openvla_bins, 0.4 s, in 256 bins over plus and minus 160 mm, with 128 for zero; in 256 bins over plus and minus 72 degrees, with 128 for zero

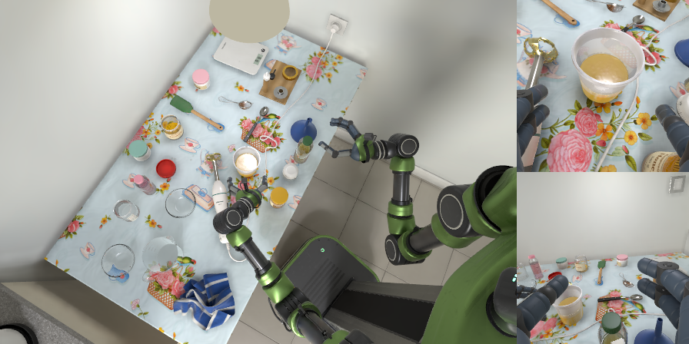R 233 -126 1047, -88 -44 20, 48 -83 28, 72, tips 0 -45 145, 12 44 147, -12 44 147. L -40 33 1191, -7 -50 86, 99 -12 1, 111, tips 0 65 146, 12 -64 147, -12 -63 147. Base. Camera 1264, 3 -30 -95

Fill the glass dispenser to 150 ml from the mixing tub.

128 128 128 128 128 128 146 128 128 128 128 128 128 128 128 128 126 108 175 128 128 128 225 128 128 128 128 128 128 128 128 128 128 128 128
